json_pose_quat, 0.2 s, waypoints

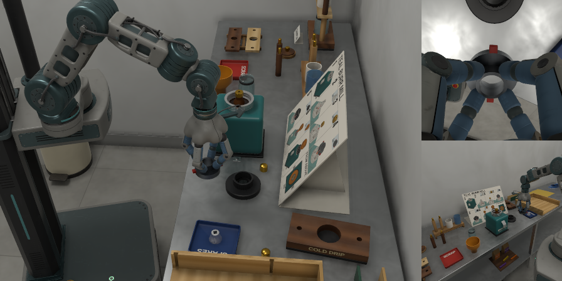R 429 -339 137, 0 0 -100, -54 -84 0, 31, tips 0 -25 156, 25 0 156, 0 25 156, -25 0 157. Base. Camera 288 -1358 1057, 11 76 -64, 98 -18 -3
{"arm": {"position": [0.429, -0.339, 0.137], "rotation": [0.000, -0.959, 0.283, 0.002], "gripper": 0.031, "thumb": [0.000, -0.025, 0.156], "index": [0.025, 0.000, 0.156], "middle": [0.000, 0.025, 0.156], "ring": [-0.025, 0.000, 0.157]}, "base": [0.000, 0.000, 0.000]}

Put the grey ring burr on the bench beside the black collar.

{"arm": {"position": [0.413, -0.364, 0.038], "rotation": [0.001, -0.913, 0.407, -0.002], "gripper": 0.017, "thumb": [0.000, -0.006, 0.147], "index": [-0.005, 0.000, 0.140], "middle": [0.000, -0.004, 0.140], "ring": [0.007, 0.000, 0.139]}}
